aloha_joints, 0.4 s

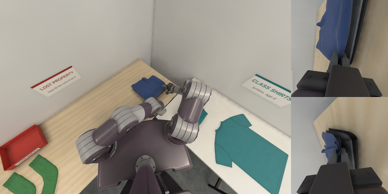R joints 33 61 64 30 95 48 -59, 544 -307 818, 68 44 -58, -49 -32 -81, 14. L joints -63 76 31 54 91 -54 -103, 427 -139 813, 80 21 -56, -49 -31 -81, 15. Torso joints 802. Base. Camera 7 -15 1659, 47 -9 -88, -18 -98 0
[-1.105, 1.328, 0.533, 0.948, 1.595, -0.943, -1.797, 0.16, 0.576, 1.073, 1.116, 0.520, 1.650, 0.840, -1.038, 0.15, 0.802, 0.000, 0.000, 0.000]

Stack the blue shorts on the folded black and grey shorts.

[-1.094, 1.294, 0.546, 0.976, 1.583, -0.940, -1.794, 0.35, 0.567, 1.048, 1.123, 0.528, 1.652, 0.837, -1.029, 0.34, 0.802, 0.000, 0.000, 0.000]
